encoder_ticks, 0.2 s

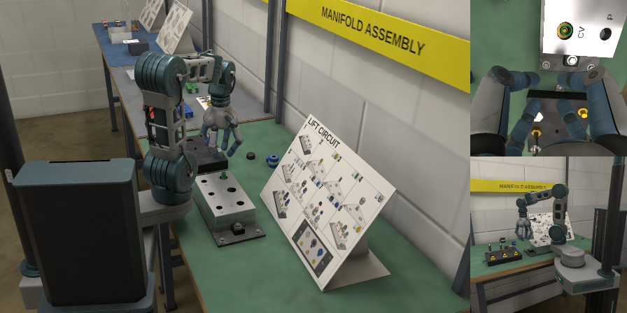R joints 73 -40 -10 122 0 68 -97, 334 -302 1016, 0 0 -100, 42 91 0, 42, tips 0 -30 158, 30 0 158, 0 30 157, -30 0 158. Torso joints 577. Base. Camera -922 -248 1701, 87 -7 -49, -7 -100 1
2878,1589,1934,3441,2044,2820,940,42,0,-30,158,30,0,158,0,30,157,-30,0,158,577,0,0,2048

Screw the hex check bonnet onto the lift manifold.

2805,1616,2023,3366,2045,2800,1013,42,0,-31,158,30,0,157,0,31,157,-30,0,158,577,0,0,2048
